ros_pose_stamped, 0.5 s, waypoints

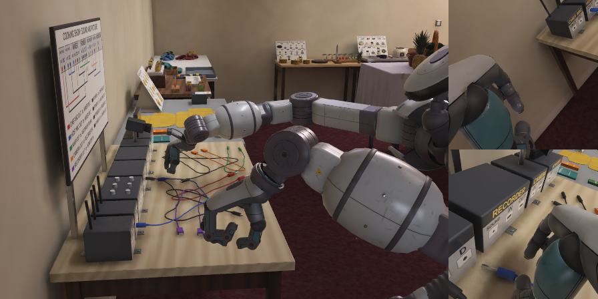R 944 -605 39, 33 7 -94, 21 -98 0, 15, tips 24 33 133, 26 83 135, 9 55 93. L 784 381 232, 0 0 -100, -93 37 0, 6, tips 24 -39 133, 26 -77 135, 9 -54 93. Base. Camera 871 1211 702, -8 -95 -30, -100 9 0
right_pose: {position: {x: 0.9443, y: -0.6046, z: 0.0390}, orientation: {x: -0.979, y: -0.106, z: -0.171, w: 0.018}}
right_gripper: {position: 0.0154}
right_thumb: {thumb_x: 0.0243, thumb_y: 0.0332, thumb_z: 0.1330}
right_index: {index_x: 0.0255, index_y: 0.0833, index_z: 0.1352}
right_middle: {middle_x: 0.0088, middle_y: 0.0547, middle_z: 0.0926}
left_pose: {position: {x: 0.7837, y: 0.3807, z: 0.2317}, orientation: {x: -0.561, y: 0.828, z: 0.001, w: 0.000}}
left_gripper: {position: 0.0056}
left_thumb: {thumb_x: 0.0245, thumb_y: -0.0395, thumb_z: 0.1331}
left_index: {index_x: 0.0264, index_y: -0.0767, index_z: 0.1350}
left_middle: {middle_x: 0.0088, middle_y: -0.0543, middle_z: 0.0926}
base: {forward: 0.0000, left: 0.0000, turn_left: 0.000}

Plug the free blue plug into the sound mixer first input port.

right_pose: {position: {x: 0.9644, y: -0.6003, z: 0.0030}, orientation: {x: -0.977, y: -0.120, z: -0.174, w: 0.017}}
right_gripper: {position: 0.0155}
right_thumb: {thumb_x: 0.0243, thumb_y: 0.0330, thumb_z: 0.1330}
right_index: {index_x: 0.0251, index_y: 0.0834, index_z: 0.1353}
right_middle: {middle_x: 0.0080, middle_y: 0.0548, middle_z: 0.0918}
left_pose: {position: {x: 0.7834, y: 0.3808, z: 0.2319}, orientation: {x: -0.561, y: 0.828, z: 0.000, w: 0.000}}
left_gripper: {position: 0.0055}
left_thumb: {thumb_x: 0.0237, thumb_y: -0.0387, thumb_z: 0.1331}
left_index: {index_x: 0.0264, index_y: -0.0766, index_z: 0.1350}
left_middle: {middle_x: 0.0088, middle_y: -0.0544, middle_z: 0.0928}
